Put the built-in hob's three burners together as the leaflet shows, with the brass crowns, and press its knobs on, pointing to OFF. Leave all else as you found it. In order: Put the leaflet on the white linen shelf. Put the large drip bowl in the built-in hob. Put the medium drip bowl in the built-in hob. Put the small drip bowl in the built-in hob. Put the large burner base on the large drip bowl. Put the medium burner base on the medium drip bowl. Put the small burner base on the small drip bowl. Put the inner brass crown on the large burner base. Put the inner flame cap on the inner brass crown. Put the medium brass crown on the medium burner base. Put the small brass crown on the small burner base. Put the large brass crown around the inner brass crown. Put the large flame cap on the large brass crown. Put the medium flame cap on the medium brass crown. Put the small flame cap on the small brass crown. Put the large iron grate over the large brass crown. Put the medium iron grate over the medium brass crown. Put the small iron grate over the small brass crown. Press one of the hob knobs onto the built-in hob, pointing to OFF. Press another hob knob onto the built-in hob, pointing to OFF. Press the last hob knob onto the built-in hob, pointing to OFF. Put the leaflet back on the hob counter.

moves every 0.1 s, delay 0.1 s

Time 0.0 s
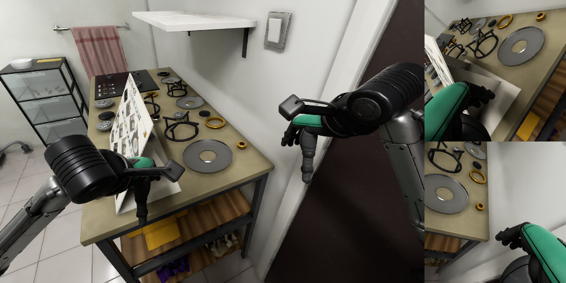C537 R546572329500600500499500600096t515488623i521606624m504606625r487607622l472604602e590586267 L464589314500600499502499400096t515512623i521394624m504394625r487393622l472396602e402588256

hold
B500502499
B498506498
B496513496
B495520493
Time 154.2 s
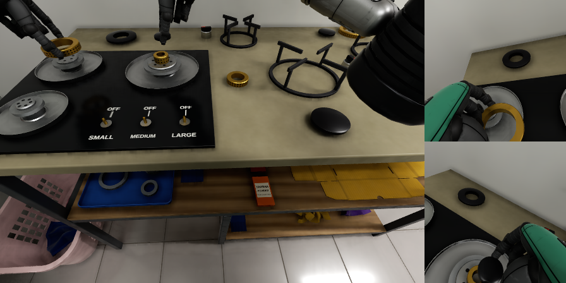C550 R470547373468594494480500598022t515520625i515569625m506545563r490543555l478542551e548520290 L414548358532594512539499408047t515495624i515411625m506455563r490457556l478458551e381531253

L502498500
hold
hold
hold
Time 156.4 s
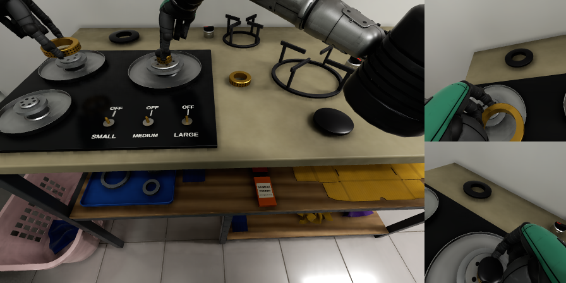C550 R469556372467594493480500598022t515520625i515569625m506545563r490543555l478542551e549524290 L414548358531594512539499408047t515495624i515411625m506455563r490457556l478458551e381531253

Rt501505499i501495499 L496498504500497500500
R500498499t499500500i500499500 L491498510500493500500
Rt500499500i500501500 L487498516500489500500
Rt500499500i500502500 L484498520500487501500
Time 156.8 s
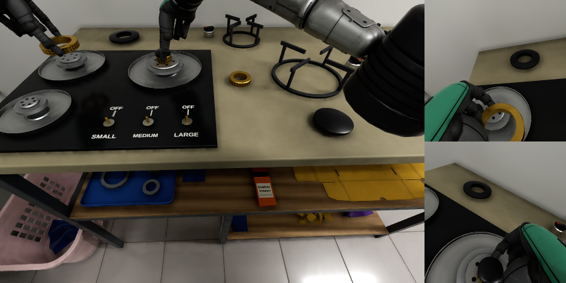C550 R469556371467594494480500598024t515518625i515570626m506545563r490543555l478542551e549524290 L410548362530594515547499412047t515495624i515411625m506455563r490457556l478458551e382531256

Rt500498500i500502500 L483498522500486501500
R501497500t500497500i500503500 L483497522501486500500
R503488499t500494500i500508500m500499504r500498504l500499503 L486497517501489500500
R507479498500501499500t500497500m500499506 L490498512500492501500
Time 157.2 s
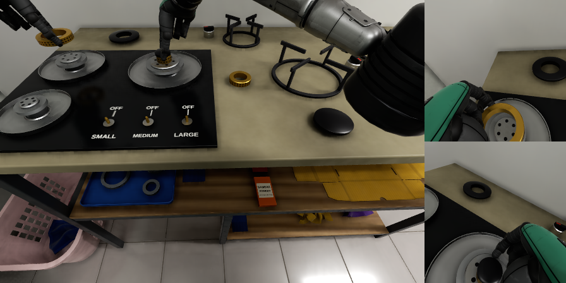C550 R469554371467594493480500598029t515515625i515574626m506544563r490543556l478542551e549523290 L403547371527594520563499422047t515495624i515411625m506455563r490457556l478458551e388530263

R522477496501502496500m500500506r500498507l501498506 L495498506500495501500
R537483493501503494500i500502500m500500506r500500504l500499504e532487498
R548490492502504492500m500500506r500500504l500500503
R552496491501504491500r500500502l500500502
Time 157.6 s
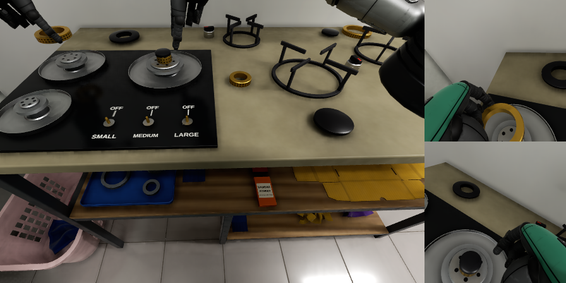C550 R483547369475597497484499599033t515513625i515579626m506544572r490541563l478540557e561519290 L402547373525594521566499425047t515495624i515411625m506455563r490457556l478458551e389529264

R553499491501504491500r500500502 L500499499
R552500492501504491500r500500502e538494490
R552500492501505491500l501500501
R552499491500505491500r500499501
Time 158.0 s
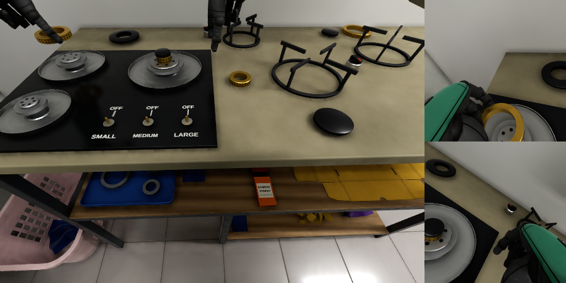C550 R506547366487599500491499600033t515513625i515580626m506544574r490541565l478540558e578516286 L402547373525594521566499425047t515495624i515411625m506455563r490457556l478458551e389529264

R551500491500504491500r500499501
R548500492500504491500l500499501
R538500494500503493500
R527499496500502495500e514496491
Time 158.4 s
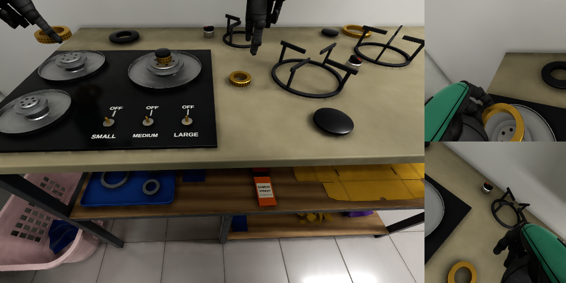C550 R526547363498600501496499600033t515513625i515580626m506544574r490540566l479539559e589517280 L402547373525594521566499425047t515495624i515411625m506455563r490457556l478458551e389529264

R514499498
R505499499
hold
hold
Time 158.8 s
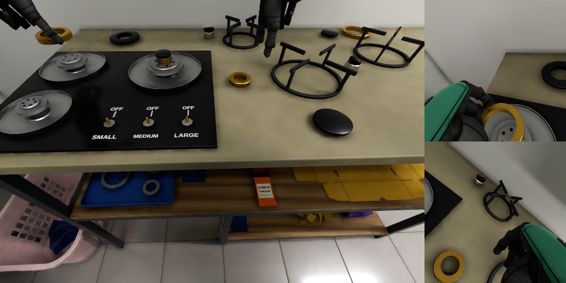C550 R530548363501600501497499600033t515513625i515580626m506544574r490540566l479539560e591516279 L402548373525594521566499425047t515495624i515411625m506455563r490457556l478458551e389530264

L503508500
L505519499
L504526499
L503526500
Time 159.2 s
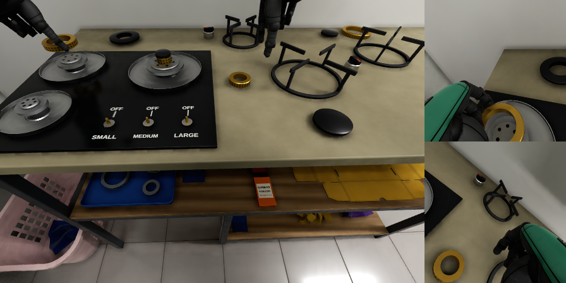C550 R530548363501600501497499600033t515513625i515580626m506544574r490540566l479539560e591516279 L404555373525594521566500425047t515495624i515411625m506455563r490457556l478458551e388533263

L501520500
R500499499 L500513499
L500505499
hold
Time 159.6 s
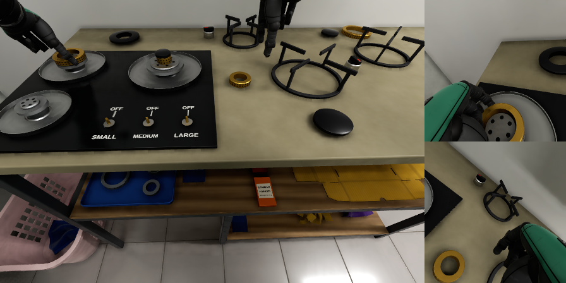C550 R530548363501600501497499600033t515513625i515580626m506544574r490540566l479539560e591516279 L404561373525594522566500425047t516495624i515411625m506455563r490457556l478458551e388535263

hold
hold
R511499500500503500500 Lt501489500i501512500
R524499501500506500500 Lt499500500i500500501
R538499501500509500500 Lt500501500i500499500
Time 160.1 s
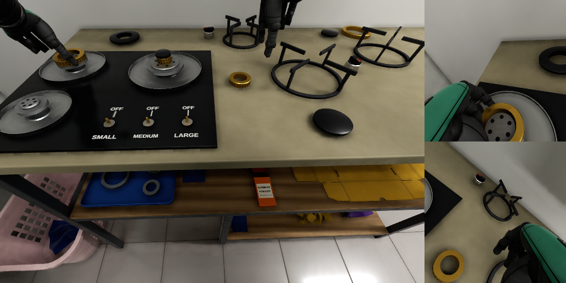C550 R533547363501600501500499600033t515513625i515580626m506544574r490540566l479539560e593516278 L404561373525594521566499425047t516496624i515410625m506455563r490457556l478458551e388535263

R547500501500512500500 Lt500501500i500499500
R551500502500513500500e519500486 Lt500502500i500499500
R552499502500513500500e518499485 L500497500t500502500i500498500e499496500
R551499502500513500500e516500486 L501487499t500507500i500493500m500501504r500501502l500501501
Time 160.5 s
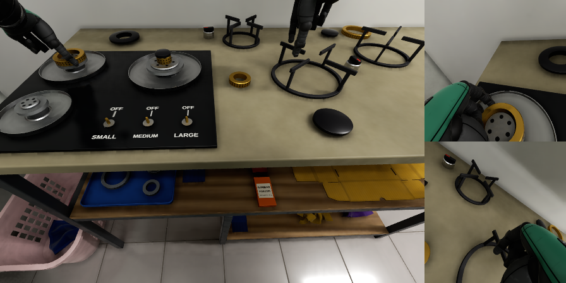C550 R553547363501600501517499598033t515513625i515580626m506544574r490540566l479539560e602517272 L404561373525594521566499425051t515498624i515408626m506455563r490457556l478458551e387534263

R548499502500512500500 L505475499500501500500t499499500i500501500m500501511r501503510l501503508
R540499501500510500500 L518470497500505500500t499494500i500504500
R529500500500507499500 L532472496500508500500t500485501i500513501m500500505r500501505l501501504
R515500500 L544481496500510500500t500499500i500500499m500500502r500500502l500500502
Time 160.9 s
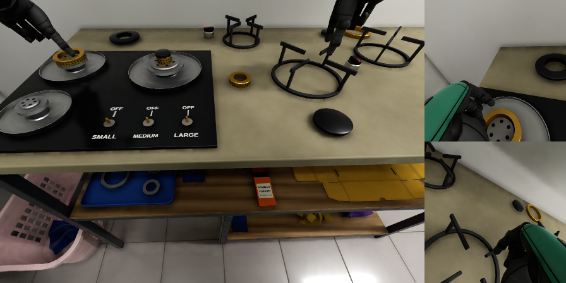C550 R572547364501600501533499594033t515513625i515580626m506544574r490540566l479539560e606518268 L409552373526594520563499422049t515496625i515409626m506457573r490460565l479461558e389531265

R504500500500501500500 L552492495500512500500t500498500i500501500
L554499494500513500500t500505499i500497499
L554500494500513499500e509499509
L554500495500513499500
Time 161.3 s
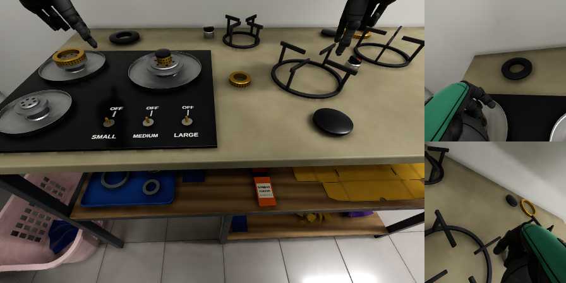C550 R574547364501600500535499594033t515513625i515580626m506544574r490540566l479539560e607518267 L431548370529594516548500412046t515494624i515410626m506457574r490460566l479461559e393531268

L554499495500513500500
L555500494500513500500t500501500
L555499494500512499500
R500499500 L555500494500513499500e519498515
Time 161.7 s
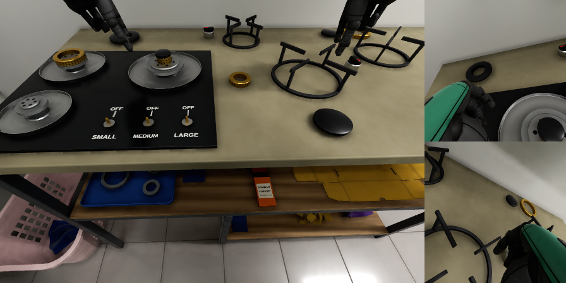C550 R574548364501600501535499594033t515513625i515580626m506544574r490540566l479539560e606518267 L454548367532594510530499405048t515497624i515410625m506457574r490460566l479461560e400532274

L554499494500513500500e520496514
L554499494500513500500e523498515
L554499495500512499500e526499515
L554500494500512499500e528499514
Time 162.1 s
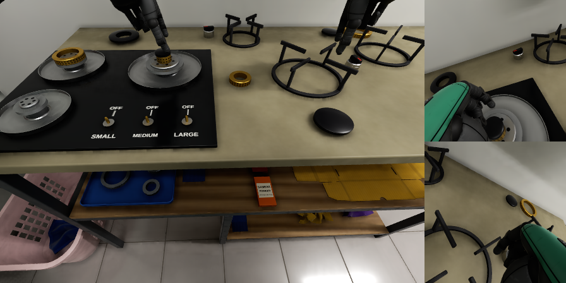C550 R574547364501600501535499594033t515513625i515580626m506544574r490540566l479539560e606518267 L478548364533594503512499401049t515497624i515410625m506457574r490460566l479461560e410530280

L554499494500513500500e530498513
L553500494500513500500e531498512
L550501495500512500500
L541499496500509499500
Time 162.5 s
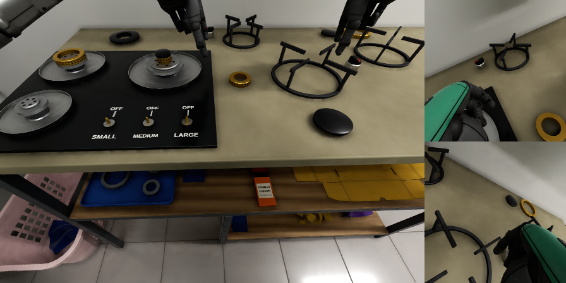C550 R574547364501600501535499594033t515513625i515580626m506544574r490540566l479539560e606518267 L501548362534594496493498400049t515497624i515410625m506457574r490460566l479461560e423529286

L529499497500506499500
L515499498501503500500
L504499499501501500500
hold
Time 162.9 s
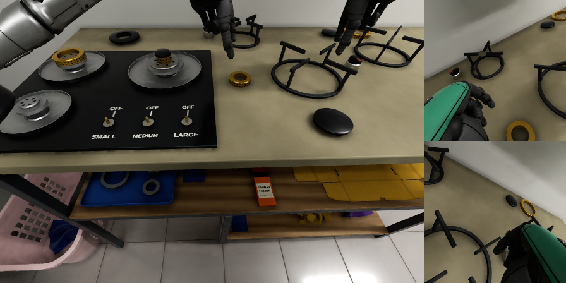C550 R574547364501600501535499594033t515513625i515580626m506544574r490540566l479539560e606518267 L512548361533594494485499401049t515497624i515410625m506457574r490460566l479461560e429529287

hold
hold
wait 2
L499500500
hold
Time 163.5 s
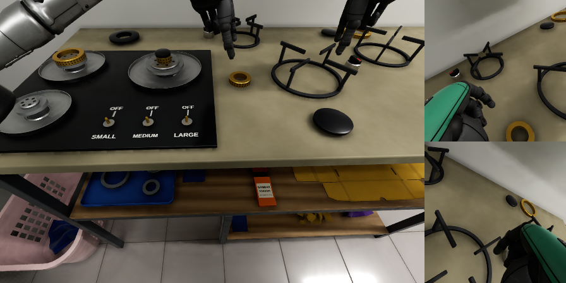C550 R574547364501600501535499594033t515513625i515580626m506544574r490540566l479539560e606518267 L511548361534594494485499401049t515497624i515410625m506457574r490460566l479461560e428529287

hold
hold
L504507499
L508515499
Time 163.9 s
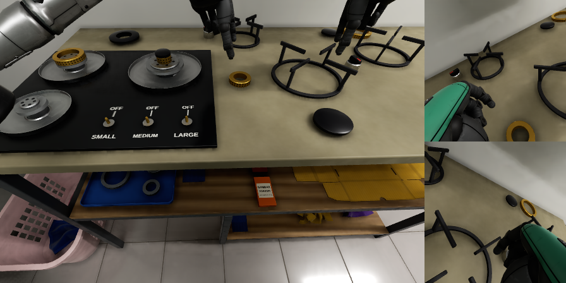C550 R574547364501600501535499594033t515513625i515580626m506544574r490540566l479539560e606518267 L512549361534594494485499401049t515497624i515410625m506457574r490460566l479461560e429530287

L513524499
L515529500
L512532500e505511501
L507531499500501500500t500496500i500503500
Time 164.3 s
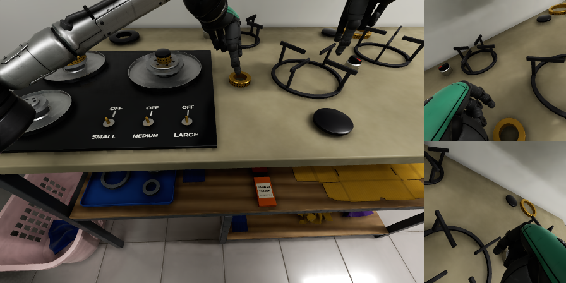C550 R574547364501600501535499594033t515513625i515580626m506544574r490540566l479539560e606518267 L518563360534594493485499401048t515497624i515410625m506457574r490460566l479461560e431535287

L502525499t500494500i500506500
L500518500t500494500
L500510500t500495500i500506500
Lt500495500i500505500
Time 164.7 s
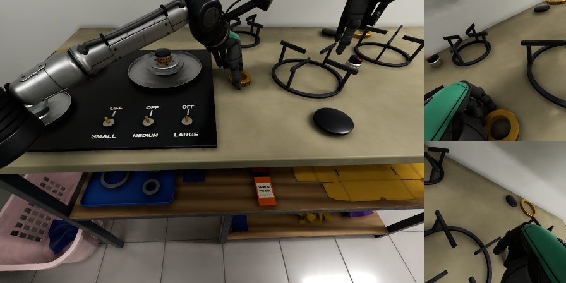C550 R574547364501600501535499594033t515513625i515580626m506544574r490540566l479539560e607518268 L518569360534594493484499401040t515492624i515416625m506457574r490460566l479461560e431538287

Li500505500
Lt500495500i500505500
Li500505500
Lt500495500i500505500
Li500505500
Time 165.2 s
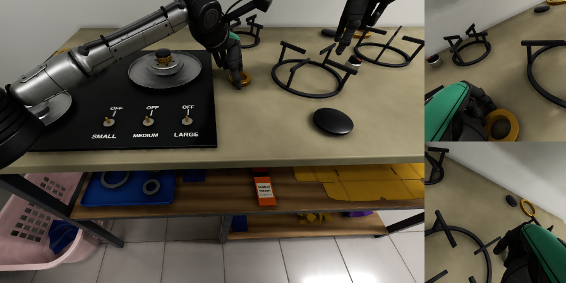C550 R574547364501600501535499594033t515513625i515580626m506544574r490540566l479539560e606518268 L518569360534594493484499401037t515490624i515419625m506457574r490460566l479461560e431538287

Li500505500
Lt500495500i500505500
Lt499500500
Li500505500
hold
Li500505500
Lt499499500i500501500
Lt500491500i501508499m500500499r500499499l500500499
Lt501482499i502516498m500500497r500500497l501500497
L500503499t501476497i502522496
L500500500m500500497r500500497l501499497
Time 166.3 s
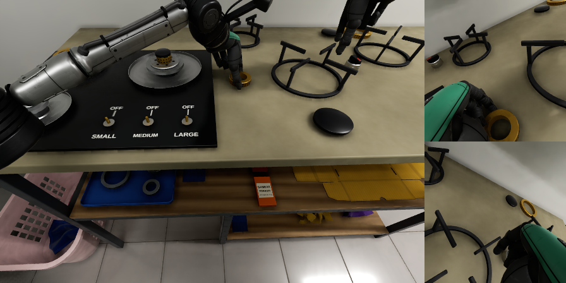C550 R574547364501600501535499594033t515513625i515580626m506544574r490540566l479539560e607518268 L518569360534594493484499401035t516489624i516422625m506457572r490460564l479461558e431538287

L500497500t501476496i502521496m500500497r500500497l501499497
L500493500i502522496m500500497
L500487500m500500497r500500497l500500498
L500476500
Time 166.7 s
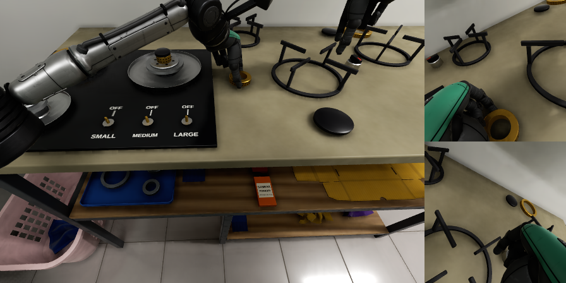C550 R574547364501600500535499594033t515513625i515580626m506544574r490540566l479539560e606518267 L518567360534594493484498401033t515488624i515422625m506457568r491460561l480460554e431537287

L498466499500499500500m500500497r499500497l500500498
L490459496500497500500
L479459492500494500500m500500497r500499498l500499498e484481497
L464472488500491500500e469487493
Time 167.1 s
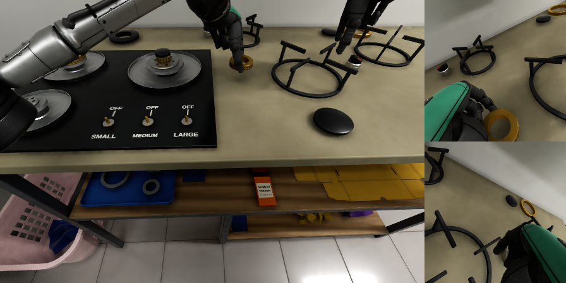C550 R574547364501600501535499594033t515513625i515580626m506544574r490540566l479539560e606518267 L515553359534594494487499401033t515488624i515422625m506457565r490460558l479460552e428530287

L452487485500488500500e459496488
L446498484499486500500m500499499r499499499l500499499e455502484
L446499483499486500500
L447501482499486501500
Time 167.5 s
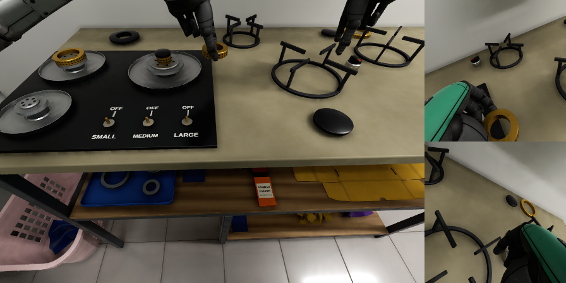C550 R574547364501600501535499594033t515513625i515580626m506544574r490540566l479539560e607518267 L495548354534594501506499400033t515487624i515422625m506456563r490459557l478459551e410530281

L447500483500486501500r500498499
L446500483499486501500
L446500483499486500500e465499472
L446501483499486500500
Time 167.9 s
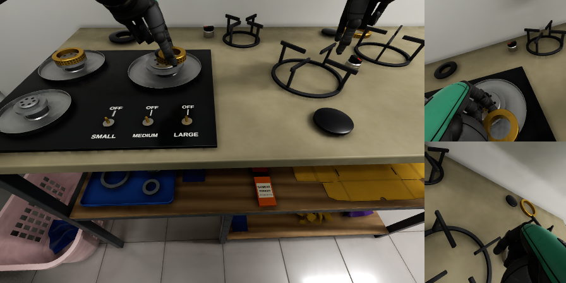C550 R574547364501600501535499594033t515513625i515580626m506544574r490540566l479539560e606518267 L472547347533594508527499404034t515487624i515422625m506456563r490457556l478459551e395531270

L446501482499486500500
L446500482499486500500
L446500483499486501500
L446500483499486501500
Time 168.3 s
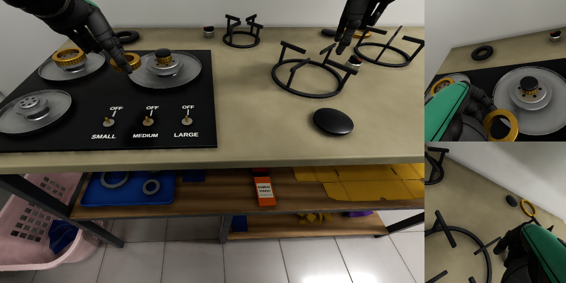C550 R574547364501600501535499594033t515513625i515580626m506544574r490540566l479539560e607518267 L449548340531594515546499411034t515487624i515422625m506456563r490457556l478459551e383531256

L447500484500486500500e479496464
L447499483500486500500e483495465
L447499483499486501500e485496465
L448499483499486500500
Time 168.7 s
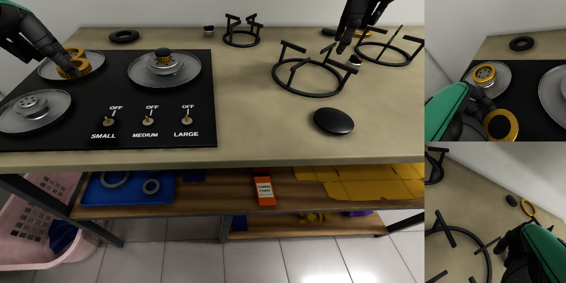C550 R574547364501600501535499594033t515513625i515580626m506544574r490540566l479539560e607518267 L426548333526594521564499423034t515487624i515422625m506456563r490457556l478459551e375530240

L451500484500487500500
L460500488500489501500
L471499491499492501500
L485499495499496500500
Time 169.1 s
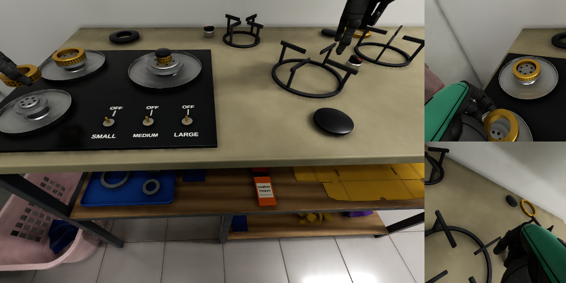C550 R574547364501600501535499594033t515513625i515580626m506544574r490540566l479539560e607518267 L407548328522594525576499435034t515487624i515422625m506456563r490457556l478459551e372529229

hold
hold
hold
L501509498
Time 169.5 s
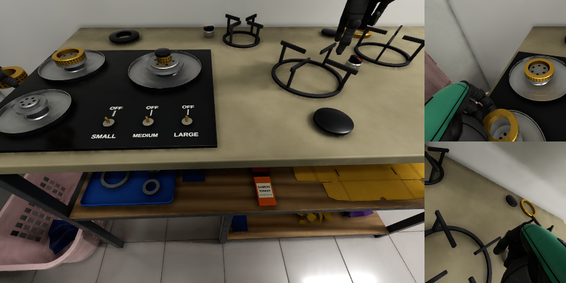C550 R574547364501600501535499594033t515513625i515580626m506544574r490540566l479539560e606518267 L404548327522595524578499437034t515487624i515422625m506456563r490457556l478459551e371529229

L502519497
L501524497
L501524498
L500519499
